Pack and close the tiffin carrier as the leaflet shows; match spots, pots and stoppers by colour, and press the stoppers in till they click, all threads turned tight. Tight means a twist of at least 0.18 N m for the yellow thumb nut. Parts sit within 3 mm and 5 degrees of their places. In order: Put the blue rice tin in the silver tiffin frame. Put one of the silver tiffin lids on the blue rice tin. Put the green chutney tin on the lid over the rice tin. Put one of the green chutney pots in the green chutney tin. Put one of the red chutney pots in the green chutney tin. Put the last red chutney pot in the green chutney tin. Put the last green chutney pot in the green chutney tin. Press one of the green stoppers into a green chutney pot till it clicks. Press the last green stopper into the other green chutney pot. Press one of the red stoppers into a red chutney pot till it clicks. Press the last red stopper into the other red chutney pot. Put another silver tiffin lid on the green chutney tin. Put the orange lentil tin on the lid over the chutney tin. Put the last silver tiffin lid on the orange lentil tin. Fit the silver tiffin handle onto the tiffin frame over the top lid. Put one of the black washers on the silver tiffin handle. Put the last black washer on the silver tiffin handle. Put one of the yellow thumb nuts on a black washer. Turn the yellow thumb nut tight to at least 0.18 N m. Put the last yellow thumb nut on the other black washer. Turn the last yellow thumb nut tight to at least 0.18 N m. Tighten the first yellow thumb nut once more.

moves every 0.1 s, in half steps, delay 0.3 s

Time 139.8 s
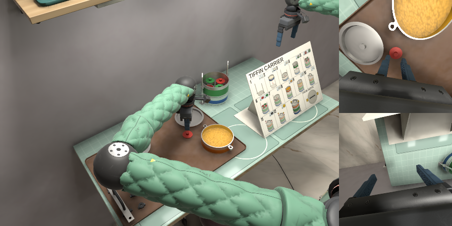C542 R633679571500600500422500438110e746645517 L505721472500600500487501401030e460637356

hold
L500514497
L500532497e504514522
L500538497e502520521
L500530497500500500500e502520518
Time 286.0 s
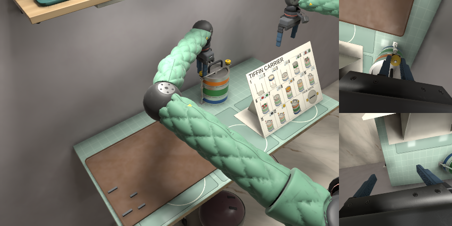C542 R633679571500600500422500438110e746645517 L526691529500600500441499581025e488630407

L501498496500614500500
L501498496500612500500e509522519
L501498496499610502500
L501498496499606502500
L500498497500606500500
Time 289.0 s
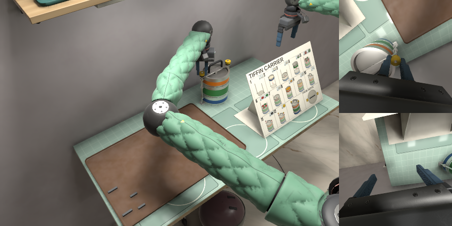C542 R633679571500600500422500438110e746645517 L526691529500600500401500516025e485648409

hold
L501496496500486500500
L501496496500446500500
L501496496502410501500
L500496497502398501500
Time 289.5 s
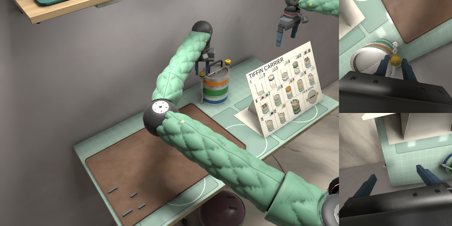C542 R633679571500600500422500438110e746645517 L526691529500600500401500515035e485648409

L500496497501396498500
L500496497501394498500e511498513
L500496497500394500500
L501496496500394500500
L501498496501394498500
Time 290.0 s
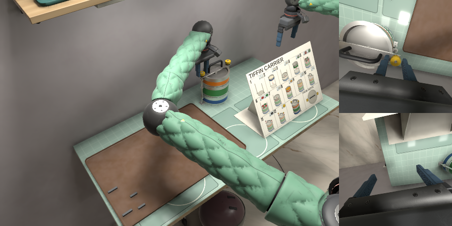C542 R633679571500600500422500438110e746645517 L526691529500600500424500435035e485647408

L500498497501394498500
L500498497500396500500
L500496497500394500500e512496514
L500496497500396500500
L501496496500394500500
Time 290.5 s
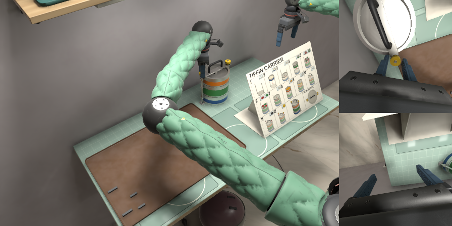C542 R633679571500600500422500438110e746645517 L526691529500600500505500400035e485645408

L501496496503396500500
L500496497503394500500
L500498497500394500500e513490512
L500498497500394500500
L500494497500392500500
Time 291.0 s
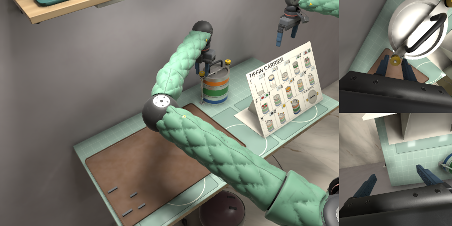C542 R633679571500600500422500438110e746645517 L526691529500600500587500450035e485642408

L501496496500396500500
L501498496501396498500
L500496497501394498500
L500496497500392500500
L500496497500390500500
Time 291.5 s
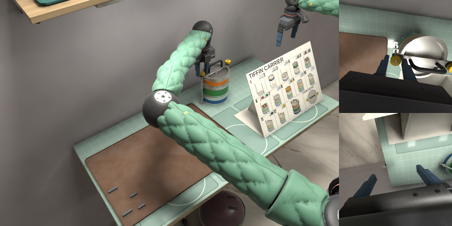C542 R633679571500600500422500438110e746645517 L526691529500600500588500548035e486638407

L501496496500390500500
L501496496500388500500e515488513
L500498497500390500500
L500496497500402500465
L500498497501446498500
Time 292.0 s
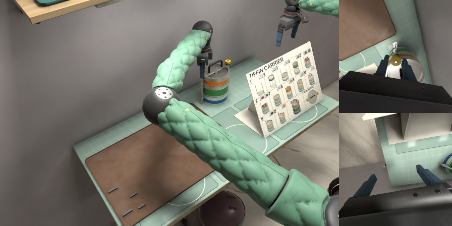C542 R633679571500600500422500438110e746645517 L526691529500600500504500600035e487634407

hold
hold
L500496497500514500500
L500496497500554500500
L500496497500592500500
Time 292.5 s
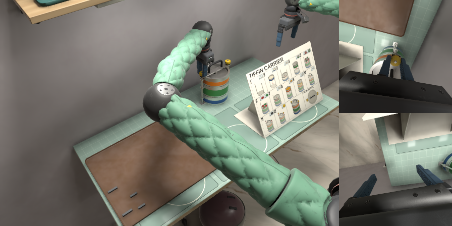C542 R633679571500600500422500438110e746645517 L526691529500600500442500581025e488631407

L500496497500608500500
L500496497500610500500
L500496497500608500500
L501496496500606500500e508518516
L501496496500594500500
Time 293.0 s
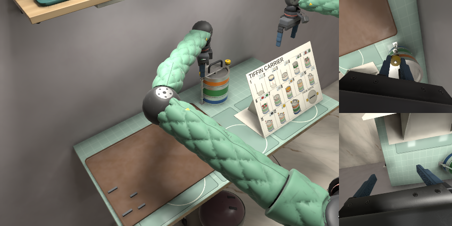C542 R633679571500600500422500438110e746645517 L526691529500600500507500600025e487634407

L501496496500580500500
L501496496500574500500
L500496497500574500500
L500496497502574501500
L501496496502572501500
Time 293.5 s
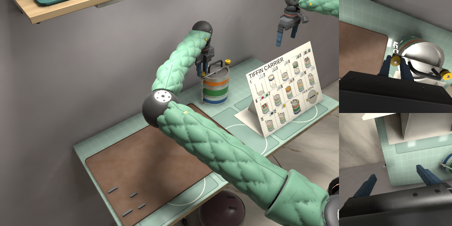C542 R633679571500600500422500438110e746645517 L526691529500600500578500563025e486637407

L500496497500574500500
L500496497500574500500
L501496496502574501500
L500496497500572500500
L500496497500572500500
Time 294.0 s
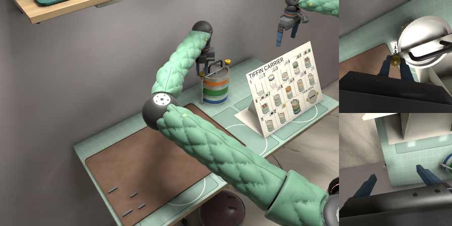C542 R633679571500600500422500438110e746645517 L526692529500600500600500490025e486640407

L500496497502572501500
L500496497500574500500
L500496497500572500500
L501496496502572501500e509508514
L500496497502574501500
